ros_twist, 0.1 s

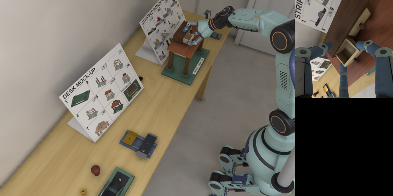R 542 -271 239, 70 0 -72, -72 0 -70, 58, tips 0 -36 146, 33 18 147, -33 18 147. Base. Camera 227 810 1167, 27 -53 -80, -88 -47 1

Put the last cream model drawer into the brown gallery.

twist: {linear: {x: 0.052, y: 0.009, z: 0.012}, angular: {x: 0.00, y: 0.00, z: 0.00}}
gripper: {position: 0.044}
thumb: {thumb_x: 0.000, thumb_y: 0.000, thumb_z: 0.000}
index: {index_x: 0.000, index_y: 0.000, index_z: 0.000}
middle: {middle_x: 0.011, middle_y: 0.000, middle_z: 0.000}
cmd_vel: {linear: {x: 0.000, y: 0.000}, angular: {z: 0.00}}
